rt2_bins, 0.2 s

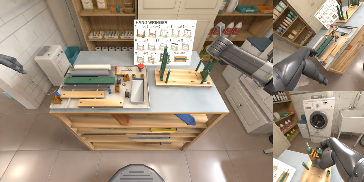R 656 -446 1022, 64 -2 -77, -4 -100 0, 19, tips 15 28 124, 24 62 125, 5 62 125, -10 43 56, -22 42 51. L 331 403 1163, 0 0 -100, -94 34 0, 96, tips 15 12 123, 21 -106 124, 4 -106 125, -13 -107 122, -28 -104 102. Base. Head 0 50. Camera 72 0 1437, 63 0 -77, 0 -100 0

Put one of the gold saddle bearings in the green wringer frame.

0 127 127 112 128 128 128 244 128 128 128 128 128 128 128 128 128 128 128 128 128 128 128 128 128 128 128 128 128 0 128 128 128 128 128 128 128 128 128 128 128 128 128 128 128 128 128 128 128 128
